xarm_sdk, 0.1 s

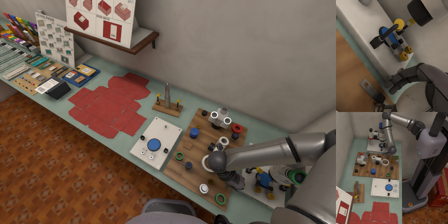R 258 -244 31, -1 0 -100, -34 -94 0, 27, tips 13 19 105, 20 59 105, 5 59 105, -8 34 56. Base. Camera 124 4 683, 59 5 -81, 8 -100 0
arm.set_servo_cartesian([257.6, -244.0, 30.9, -180.0, 0.3, -20.1])
arm.set_gripper_position(285)
arm.move_thumb(12.6, 19.4, 104.8)
arm.move_index(19.8, 59.3, 105.1)
arm.move_middle(5.1, 58.8, 105.2)
arm.move_ring(-8.4, 33.9, 55.8)
base.move(0.0, 0.0, 0.0)

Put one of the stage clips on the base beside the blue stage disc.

arm.set_servo_cartesian([257.4, -243.4, 20.0, -179.8, 0.3, -20.1])
arm.set_gripper_position(283)
arm.move_thumb(12.7, 19.5, 104.9)
arm.move_index(19.8, 59.4, 105.1)
arm.move_middle(5.1, 58.7, 105.7)
arm.move_ring(-8.3, 33.9, 55.9)
